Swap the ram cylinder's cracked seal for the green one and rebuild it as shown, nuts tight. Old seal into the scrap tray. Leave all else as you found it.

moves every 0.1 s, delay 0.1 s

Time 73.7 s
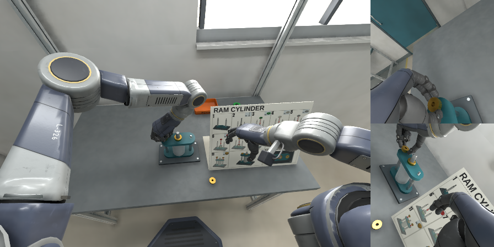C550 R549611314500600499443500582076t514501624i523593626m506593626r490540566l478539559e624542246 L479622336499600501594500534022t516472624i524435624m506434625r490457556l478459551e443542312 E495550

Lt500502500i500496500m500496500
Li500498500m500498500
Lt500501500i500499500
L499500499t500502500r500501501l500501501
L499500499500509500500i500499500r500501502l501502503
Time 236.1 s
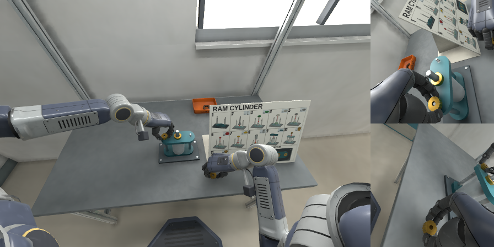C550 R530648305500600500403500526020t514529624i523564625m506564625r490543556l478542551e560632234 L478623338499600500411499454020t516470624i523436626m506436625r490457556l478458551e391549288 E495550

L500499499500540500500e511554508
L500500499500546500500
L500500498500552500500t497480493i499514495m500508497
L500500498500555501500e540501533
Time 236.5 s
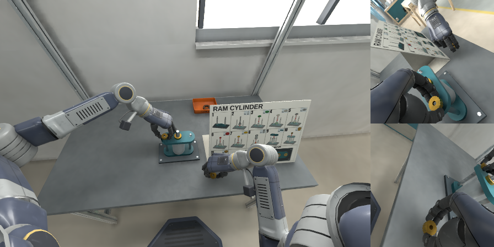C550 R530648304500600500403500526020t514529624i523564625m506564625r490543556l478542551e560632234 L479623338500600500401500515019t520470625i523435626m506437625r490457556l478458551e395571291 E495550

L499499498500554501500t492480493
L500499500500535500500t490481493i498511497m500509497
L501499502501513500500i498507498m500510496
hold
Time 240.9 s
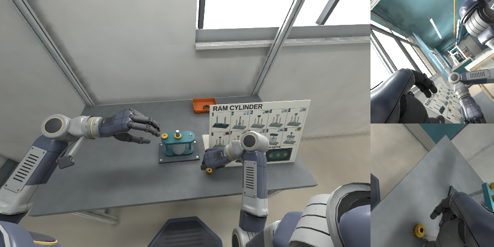C550 R529649313498599513400499491026t515518625i515575625m506544574r490540566l478539560e547634247 L475588313577564507436577494042t515481624i524424625m506425625r490460566l479461560e388604247 E495550

hold
R500499499
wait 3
L502499499
hold
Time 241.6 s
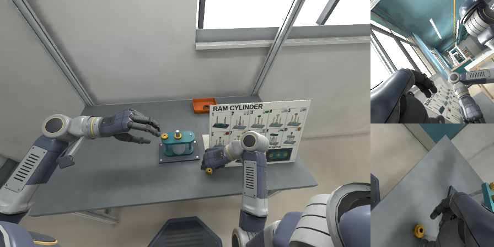C550 R528649313498599513400500491026t515518625i515575625m506544574r490540566l478539560e548634247 L475588313577564506436577494042t515481624i524424625m506425625r490460566l479461560e388604247 E495550

hold
R501501499
R501507499501500499500 L500500499
R501514499
R501516499
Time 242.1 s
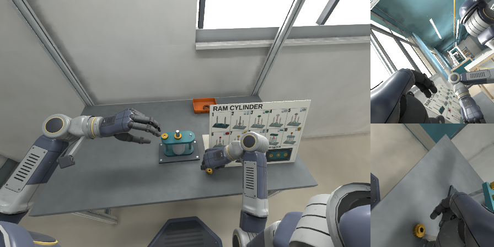C550 R529651313499599514400501491026t515518625i515575625m506544574r490540566l478539560e550634245 L475588312576564506436577494042t515481624i524424625m506425625r490460566l479461560e388604247 E495550

R501515500
R501512500
R501509499
hold
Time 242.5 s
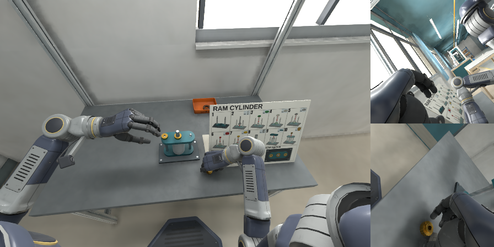C550 R529657313499599514400501491026t515518625i515575625m506544574r490540566l478539560e551633243 L475588313576564506436577494042t515481624i524424625m506425625r490460566l479461560e388604247 E495550

hold
Rt500510500i500492500
Rt500513500i500489500
Rt501513500i501488500
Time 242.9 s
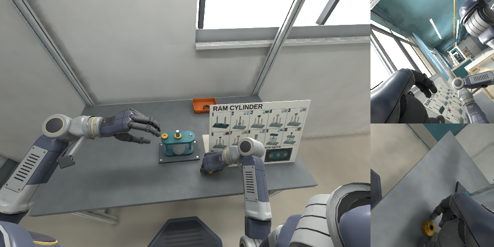C550 R529658313499599514400500491024t515520625i515574625m506544574r490540566l478539560e552633242 L475588313576564506436577494042t515481624i524424625m506425625r490460566l479461560e388604247 E495550

Rt501503499i501498500
Rt501506498i501495498m500500498r500500498l501500498
Rt501510497i501491497m500500497r500500497l501500497
Rt501511497i501489497m500500497r500500497
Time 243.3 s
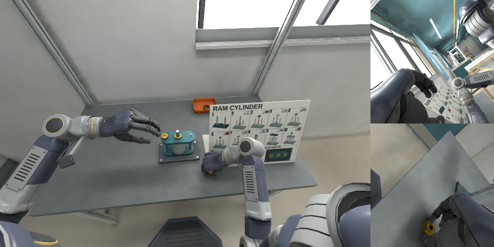C550 R529658313499599514400500491013t515528624i515567625m506544574r490540566l479539560e552633242 L475588313576564506436577494042t515481624i524424625m506425625r490460566l479461560e388604247 E495550

Rm500500497r500500497l501500497
Rm500500497r500500497
R501499499m500500497r500500497l501500498
R501494498m500500497r500500497l500500498
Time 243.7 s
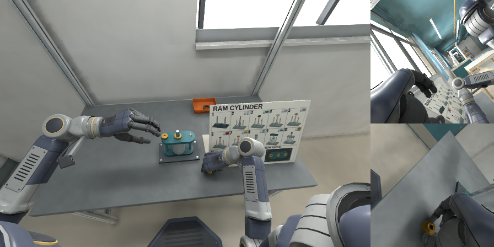C550 R529658313499599514400500491011t515529624i515567625m506544570r490540562l479539556e552633242 L475588313576564506436577494042t515481624i524424625m506425625r490460566l479461560e388604247 E495550

R501485497t501508498i502491498m500500497l500500498
R501478496t500504499i501495499m500500497r500501497l500501498
R501478496t500503499i501496499r500501499
R500484497r500502500l500501500
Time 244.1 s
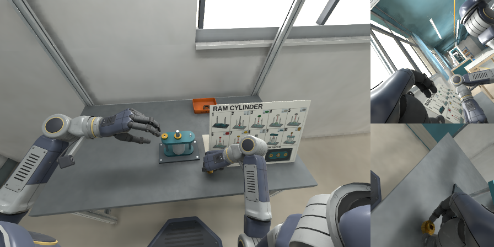C550 R529652312499599514400501491012t515529624i515567625m506544566r490540559l479539553e551634243 L475588313576564506436577494042t515481624i524424625m506425625r490460566l479461560e388604247 E495550

R500493498m500500501
R501498499
hold
hold
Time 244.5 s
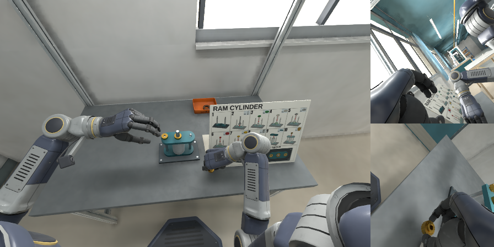C550 R529648312499599514400501491013t515528624i516567625m506544566r490542559l479540553e549634245 L475588313576564506436577494042t515481624i524424625m506425625r490460566l479461560e388604247 E495550

hold
R499496499499500501500
R498493499497501502500
R498492499497501503500
R498492499497501503500e499500507
